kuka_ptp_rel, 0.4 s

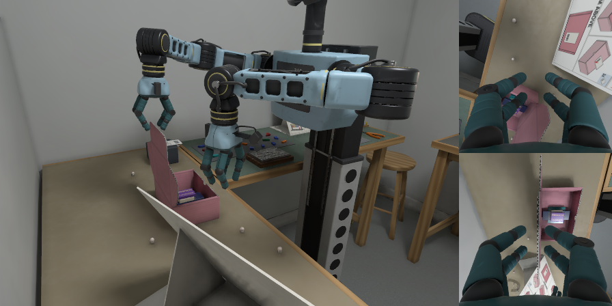R joints 100 6 -86 55 92 -97 -132, 575 -23 283, 8 0 -100, -100 -2 -8, 27, tips 19 -22 131, 19 22 131, -19 22 131, -19 -22 131. L joints 101 55 -98 104 96 -90 -100, 473 236 210, 0 0 -100, 85 52 0, 28, tips 19 22 131, 19 -22 131, -19 -21 131, -19 22 131. Torso joints 712. Base. Camera 736 806 521, -41 -84 -37, -90 43 1

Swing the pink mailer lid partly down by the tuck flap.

R: PTP_REL {A1 -0.39, A2 0.32, A3 0.06, A4 0.73, A5 -0.31, A6 0.18, A7 0.38}
R: GRIP(27.7)
L: PTP_REL {A1 0.00, A2 0.12, A3 0.00, A4 0.06, A5 0.00, A6 0.02, A7 -0.06}
L: GRIP(28.5)
